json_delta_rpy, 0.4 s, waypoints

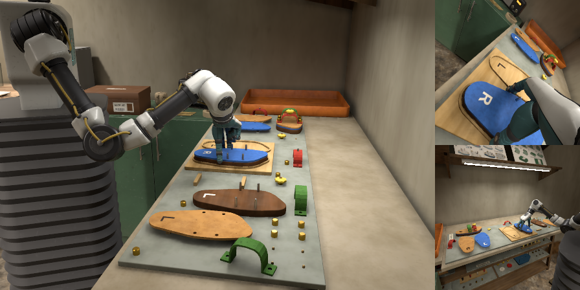R 497 -251 51, 5 0 -100, 42 91 2, 96, tips 15 -9 124, 24 99 126, 6 104 125, -10 43 56, -22 42 51. Base. Camera 236 -1241 429, 23 92 -33, 97 -24 -1

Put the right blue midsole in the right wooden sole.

{"arm": {"position": {"x": -0.2, "y": -1.3, "z": 14.0}, "thumb": {"thumb_x": 0.1, "thumb_y": -0.2, "thumb_z": -0.3}, "index": {"index_x": 0.0, "index_y": 3.8, "index_z": -0.9}, "middle": {"middle_x": 0.0, "middle_y": 1.6, "middle_z": 0.0}, "ring": {"ring_x": -0.5, "ring_y": -0.5, "ring_z": 0.6}, "little": {"little_x": 0.4, "little_y": 0.0, "little_z": 0.0}}, "base": {"forward": 0.0, "left": 0.1, "turn_left": 0.0}}
